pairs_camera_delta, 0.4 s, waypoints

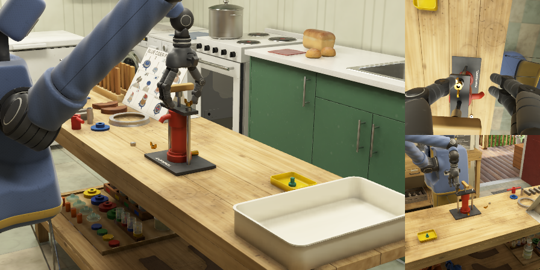R -67 -117 2119, -1 96 28, -85 14 -51, 72, tips 0 -48 177, 15 47 178, -15 47 177. Camera 742, 0 -96 -28

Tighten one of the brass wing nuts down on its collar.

position x=-40 y=+3 z=-9 rotation rx=+0.1 ry=-0.1 rz=-0.2 grip=+1 thumb thumb_x=+0 thumb_y=-1 thumb_z=+0 index index_x=+0 index_y=+1 index_z=+0 middle middle_x=+0 middle_y=+1 middle_z=+0
